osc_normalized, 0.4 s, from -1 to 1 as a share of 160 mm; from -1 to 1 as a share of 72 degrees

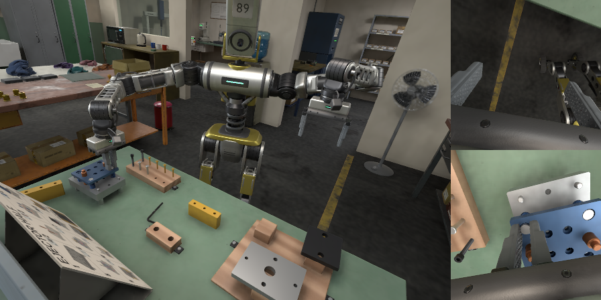R 500 -349 105, 0 0 -100, 96 -29 0, 12. L 365 340 292, 0 0 -100, -26 -97 0, 110. Base. Camera 1112 176 590, -87 -16 -47, -23 97 9

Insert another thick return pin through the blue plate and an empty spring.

[0.001, 0.001, -0.003, 0.000, 0.000, 0.000, 0.59, 0.000, 0.000, 0.000, 0.000, 0.000, 0.000, -1.00, 0.000, 0.000, 0.000]
